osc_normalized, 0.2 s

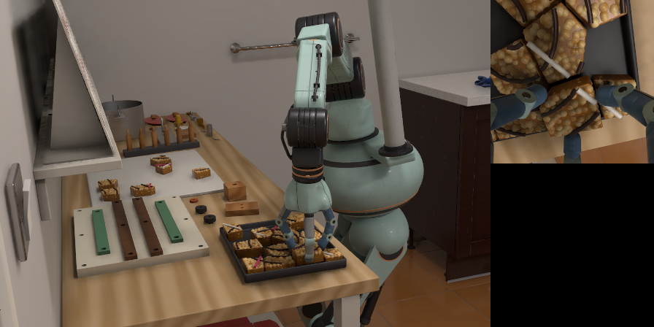R 256 580 897, 1 -8 -100, -74 67 -6, 53, tips 0 -35 147, 29 17 147, -30 17 147. Base. Camera 566 1704 1418, -16 -95 -28, -98 19 -6

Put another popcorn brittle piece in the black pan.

[0.000, 0.000, 0.000, 0.000, 0.000, 0.000, 0.17, 0.000, -0.015, 0.003, 0.007, 0.008, 0.001, -0.009, 0.006, 0.001, 0.000, 0.000, 0.000]
